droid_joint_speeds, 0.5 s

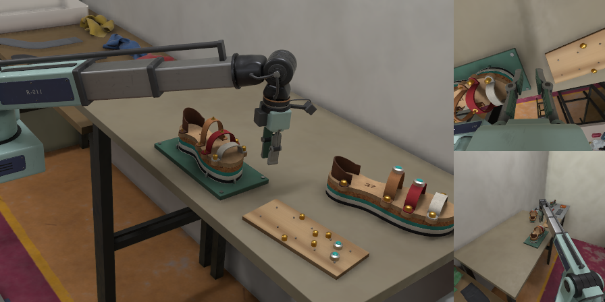R joints 51 103 171 171 0 -103 -36, 539 -607 111, 0 0 -100, -26 -97 0, 24. Torso joints 701. Base. Camera -331 -1505 795, 56 68 -48, 80 -60 7

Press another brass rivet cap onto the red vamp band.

[0.16, -0.12, 0.070, 0.070, 0.01, 0.10, 0.20, 0.75, 0.000, 0.000, 0.000, 0.000]
